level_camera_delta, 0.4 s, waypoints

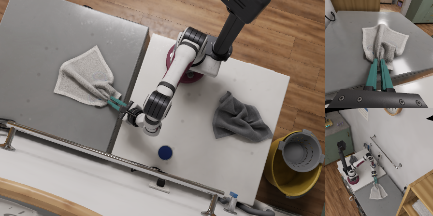R -195 1417 201, -68 57 47, 56 0 83, 8. Camera 1441, 0 99 12, 100 0 0

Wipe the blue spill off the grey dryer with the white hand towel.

R461503452499499499496
